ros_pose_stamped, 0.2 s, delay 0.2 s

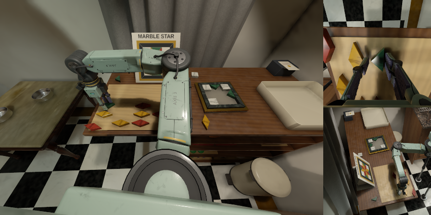R 586 354 840, 0 0 -100, 99 11 0, 43. Base. Camera 231 7 1303, 61 6 -79, 10 -100 0
pose: {position: {x: 0.5858, y: 0.3543, z: 0.8401}, orientation: {x: 0.668, y: 0.745, z: -0.002, w: 0.001}}
gripper: {position: 0.0426}
base: {forward: 0.0000, left: 0.0000, turn_left: 0.000}

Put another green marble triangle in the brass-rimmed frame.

pose: {position: {x: 0.5857, y: 0.3542, z: 0.8399}, orientation: {x: 0.671, y: 0.742, z: -0.001, w: 0.001}}
gripper: {position: 0.0026}
